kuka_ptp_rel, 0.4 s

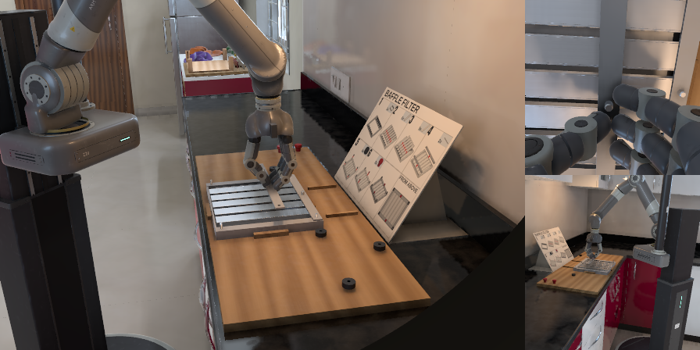R joints -11 31 21 113 -29 45 -8, 493 243 106, 1 1 -100, 77 64 1, 0, tips 0 -14 176, 30 9 178, 0 9 177, -30 9 178. Torso joints 814. Base. Camera 1110 -828 586, -48 80 -36, 86 50 -3

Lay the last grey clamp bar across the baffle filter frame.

PTP_REL {A1 4.74, A2 -8.66, A3 1.07, A4 15.69, A5 3.79, A6 -8.88, A7 0.12}
